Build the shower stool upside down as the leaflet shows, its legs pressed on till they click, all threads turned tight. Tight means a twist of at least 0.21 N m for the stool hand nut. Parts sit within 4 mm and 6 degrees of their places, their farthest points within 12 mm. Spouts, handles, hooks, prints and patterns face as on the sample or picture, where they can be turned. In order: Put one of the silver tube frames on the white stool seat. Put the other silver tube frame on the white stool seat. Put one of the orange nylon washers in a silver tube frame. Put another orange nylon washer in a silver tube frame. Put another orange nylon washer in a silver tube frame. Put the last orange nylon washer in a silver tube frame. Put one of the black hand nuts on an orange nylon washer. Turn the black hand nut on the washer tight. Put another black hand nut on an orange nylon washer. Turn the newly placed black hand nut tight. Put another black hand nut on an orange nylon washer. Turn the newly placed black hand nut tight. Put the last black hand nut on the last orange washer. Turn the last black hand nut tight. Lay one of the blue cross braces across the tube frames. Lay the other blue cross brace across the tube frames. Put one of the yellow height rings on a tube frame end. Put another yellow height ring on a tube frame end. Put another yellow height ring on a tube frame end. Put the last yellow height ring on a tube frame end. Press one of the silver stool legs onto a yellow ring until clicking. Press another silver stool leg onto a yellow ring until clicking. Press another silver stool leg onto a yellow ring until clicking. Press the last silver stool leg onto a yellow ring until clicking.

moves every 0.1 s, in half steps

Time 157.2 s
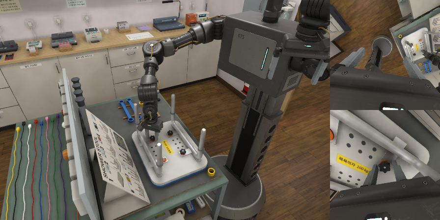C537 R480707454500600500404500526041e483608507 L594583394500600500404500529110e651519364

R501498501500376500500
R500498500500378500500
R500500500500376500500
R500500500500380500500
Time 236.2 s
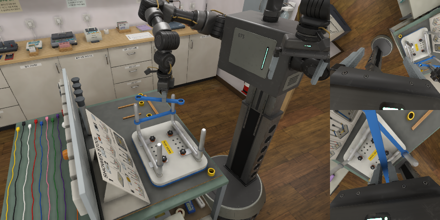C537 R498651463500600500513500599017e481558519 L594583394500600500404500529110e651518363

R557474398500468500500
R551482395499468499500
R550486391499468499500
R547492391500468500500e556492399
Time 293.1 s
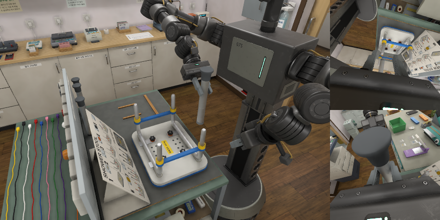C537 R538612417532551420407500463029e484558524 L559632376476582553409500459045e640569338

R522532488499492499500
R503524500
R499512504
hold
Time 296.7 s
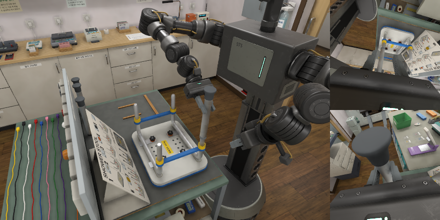C537 R541632415535550421409500459029e480574516 L559632376476582553409500459045e640569338

R500552500
R499540501
R500532503
R501526501
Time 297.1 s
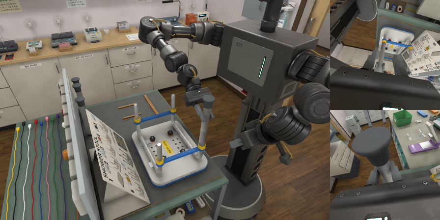C537 R541640415535550421409500459029e478582515 L559632376476582553409500459045e640569338

R500528503
R499530501
hold
hold
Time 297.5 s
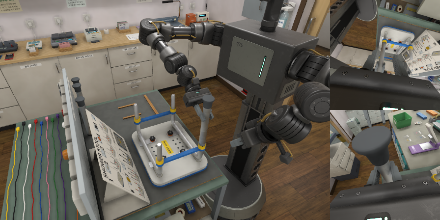C537 R541640415536548420409500459029e478584516 L559632377476582552409500459045e640569338

hold
hold
R500512500
R501500499
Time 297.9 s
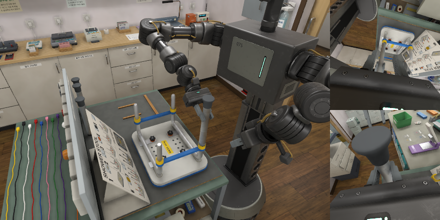C537 R541640415535549420409500459029e478584516 L559632376476582552409500459045e640569338

R501496499
hold
hold
hold
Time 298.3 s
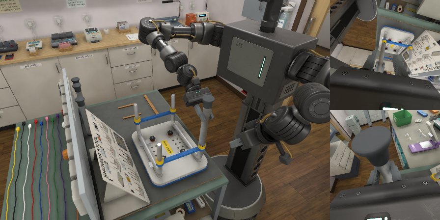C537 R541640415535550421409500459029e478583516 L559632376476582553409500459045e640569338

hold
R500500500
hold
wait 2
R500500500500500500519
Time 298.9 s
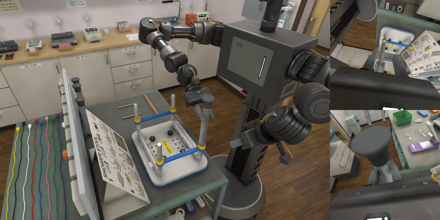C537 R541640415535550421409500459029e478583516 L559632376476582553409500459045e640569338

hold
hold
hold
R497498509
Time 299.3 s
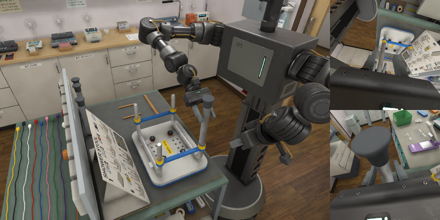C537 R541640415535550421409500459048e478583516 L559632376476582553409500459045e640569338

R487496532
R474496558500504500500
R456500582500512500500
R442506594500520500500e488506609
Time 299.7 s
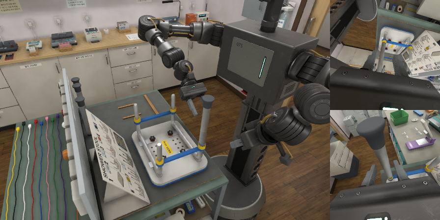C537 R534640427531550419407500464048e476583527 L559632376476582553409500459045e640569338

R428514595500528500500e494514618
R420520589500534500500e499520625
R414524584500536500500
R409528580500536500500
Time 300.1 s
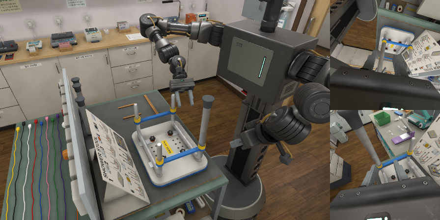C537 R518644444512550414401500486048e476587551 L559632376476582553409500459045e640569338

R405532578500536500500
R402534576500536500500e528530608
R401534571500536500500
R399534567501536501500
